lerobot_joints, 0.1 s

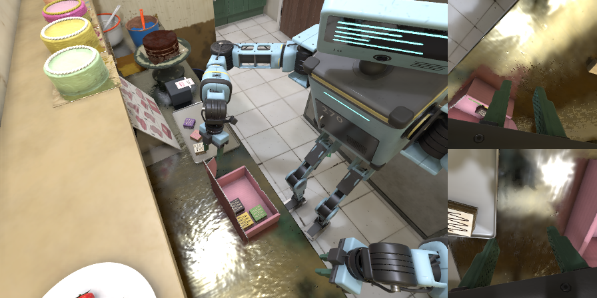R joints 110 54 -89 109 78 -80 45, 520 -257 918, 20 4 -98, -19 98 0, 63. L joints 127 64 -102 108 102 -66 -22, 508 274 970, 16 -34 -93, 90 43 0, 30. Torso joints 418. Base. Camera 773 259 1682, -31 -52 -79, -82 57 -6
{"right_j1.pos": 110.4, "right_j2.pos": 53.6, "right_j3.pos": -88.7, "right_j4.pos": 109.4, "right_j5.pos": 77.9, "right_j6.pos": -80.2, "right_j7.pos": 45.5, "right_grip.pos": 57, "left_j1.pos": 126.5, "left_j2.pos": 63.6, "left_j3.pos": -102.0, "left_j4.pos": 108.3, "left_j5.pos": 102.3, "left_j6.pos": -65.7, "left_j7.pos": -22.4, "left_grip.pos": 27, "t1.pos": 418.3, "forward.pos": 0.0, "left.pos": 0.0, "turn_left.pos": 0.0}

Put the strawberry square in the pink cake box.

{"right_j1.pos": 108.9, "right_j2.pos": 63.0, "right_j3.pos": -87.2, "right_j4.pos": 108.9, "right_j5.pos": 80.0, "right_j6.pos": -78.2, "right_j7.pos": 32.2, "right_grip.pos": 62, "left_j1.pos": 126.5, "left_j2.pos": 63.5, "left_j3.pos": -102.0, "left_j4.pos": 108.3, "left_j5.pos": 102.3, "left_j6.pos": -65.8, "left_j7.pos": -22.4, "left_grip.pos": 27, "t1.pos": 418.4, "forward.pos": -0.1, "left.pos": 0.0, "turn_left.pos": 0.0}
